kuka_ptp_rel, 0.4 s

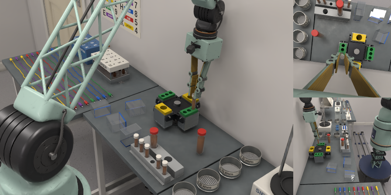R joints -18 42 102 2 41 15, 746 236 183, -9 0 -100, -1 100 0, 18. Torso joints 155. Camera -90 -620 913, 48 69 -54, 82 -57 1

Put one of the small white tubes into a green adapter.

PTP_REL {A1 -0.01, A2 2.19, A3 0.42, A4 0.13, A5 -2.60, A6 -0.16}
GRIP(8.7)
